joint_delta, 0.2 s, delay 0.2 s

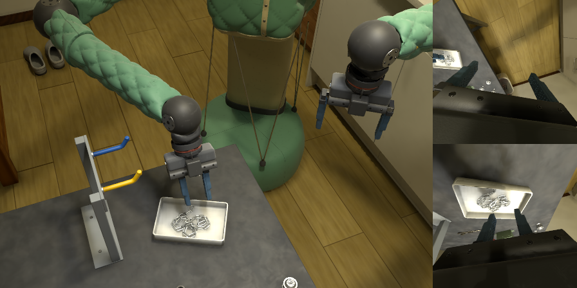R joints 90 27 -91 90 -103 67 -146, 913 25 82, 35 25 -90, -53 85 2, 40. L joints 114 51 -101 96 105 -97 44, 801 328 285, 0 0 -100, 0 100 0, 110. Torso joints 538. Camera 1521 227 996, -64 -16 -75, -25 97 0

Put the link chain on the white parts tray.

R531528519542528537507500 L499499500499500500499500
